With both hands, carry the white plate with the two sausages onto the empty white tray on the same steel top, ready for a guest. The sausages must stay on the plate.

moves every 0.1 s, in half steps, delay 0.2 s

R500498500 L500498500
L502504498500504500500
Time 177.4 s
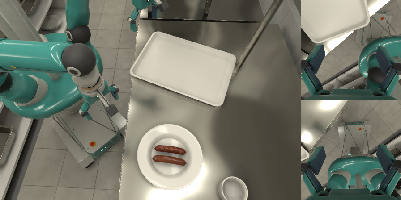C561 R468643322500600500427500432096e400602337 L500629404500600500427500432096e445585447

L507516495500510500500
L514530489500518500500
L521542484500526500500
L524552477500532500500
L528556475500534500500
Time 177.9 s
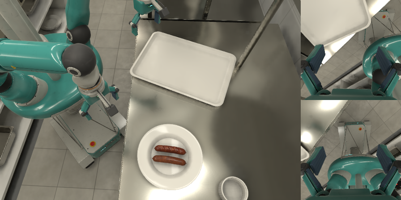C561 R468643322500600500427500432096e400602337 L503634402500600500420500440096e446585446

L530558474500536500500
L532558474500536498500
L532558474498536498500
L530556474498536500500
L530558476500536500500
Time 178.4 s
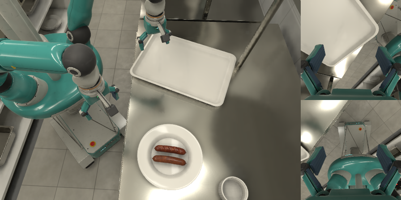C561 R468643322500600500427500432096e400602337 L511650395500600500405500469096e454587439

L530558476500536498500
L528560475500536498500
L528560477500536498500
L527560479500536500500
L525562479500536500500
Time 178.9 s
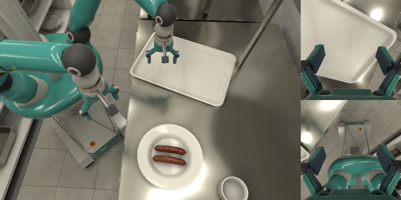C561 R468643322500600500427500432096e400602337 L519667388500600500400500503096e464592432

L519560482498534498500
L514554489498530498500
L507542495500522500500
R498496502 L504530497500516500500
L500518498500510498500
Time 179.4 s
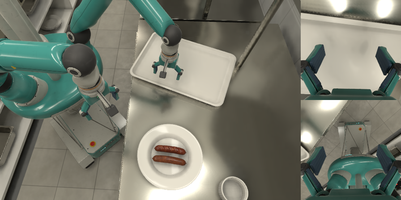C561 R468643322500600500427500432096e400602337 L525684383500600500406500534096e473598425

hold
hold
L500496502
hold
hold
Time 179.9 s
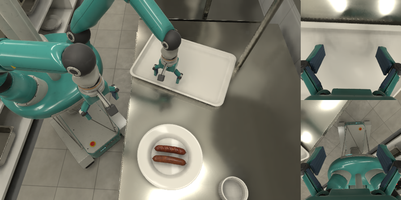C561 R468643322500600500427500432096e400602337 L525687382500600500408500540096e474599424

hold
L498494502
hold
hold
L500500500
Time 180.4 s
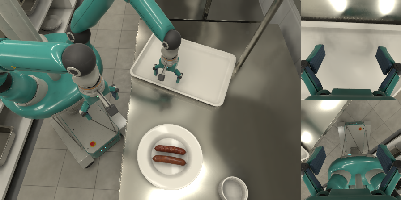C561 R468643322500600500427500432096e400602337 L525687383500600500408500540096e474599424

L498512498
L498526498
L497532494
L494528489
L493516483
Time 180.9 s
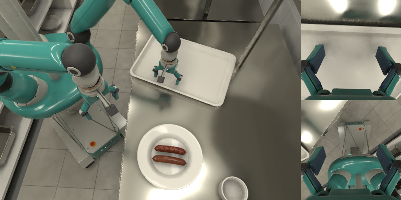C561 R468643322500600500427500432096e400602337 L525691382500600500408500540096e475600424

L492504477500498500500
L494498469500496500500
L496498458500494500500
L498498443500490500500
L497498429500488500500
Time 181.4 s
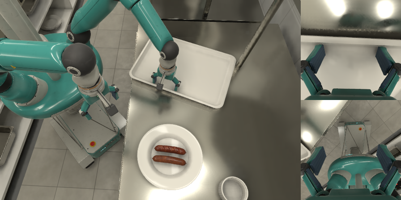C561 R468643322500600500427500432096e400602337 L524694376500600500407500538096e477602420

L498500423500488500500
L498500423500488500500
L500500431498490500500
L502500445498492500500
L502498465500494500500
